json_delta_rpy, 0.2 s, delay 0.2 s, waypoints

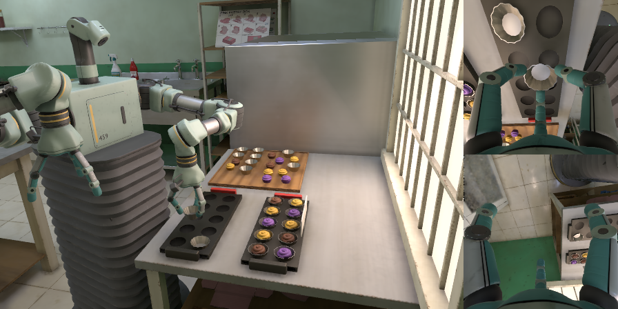R 332 -322 278, 0 0 -100, 37 93 0, 142, tips 0 -82 147, 71 41 147, -71 41 147. L 429 -14 87, 0 0 -100, -72 -69 0, 52, tips 0 34 146, 30 -17 146, -29 -17 147. Base. Camera 1075 -744 623, -52 78 -35, 84 54 -5

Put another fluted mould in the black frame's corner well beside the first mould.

{"right": {"position": {"x": 0.0, "y": 0.6, "z": 0.1}, "rotation": {"roll": 0.0, "pitch": 0.1, "yaw": 0.8}}, "left": {"position": {"x": 3.1, "y": -75.7, "z": -10.5}, "rotation": {"roll": -0.3, "pitch": -0.3, "yaw": -1.0}, "grip": 0.27, "thumb": {"thumb_x": 0.0, "thumb_y": -3.7, "thumb_z": -1.0}, "index": {"index_x": -4.7, "index_y": 2.6, "index_z": -1.3}, "middle": {"middle_x": 5.3, "middle_y": 2.8, "middle_z": -1.6}}, "base": {"forward": -0.3, "left": -0.1, "turn_left": 0.0}}
